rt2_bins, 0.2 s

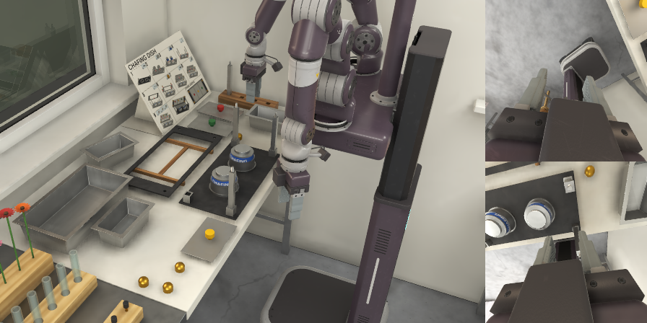R 390 -107 1019, -1 1 -100, 0 -100 -1, 40. L 78 418 1020, 0 0 -100, 66 -75 0, 60. Base. Camera -205 1460 1861, 31 -77 -55, -92 -39 4

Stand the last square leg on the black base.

0 138 86 125 128 128 128 147 128 128 128 128 128 128 92 128 128 128
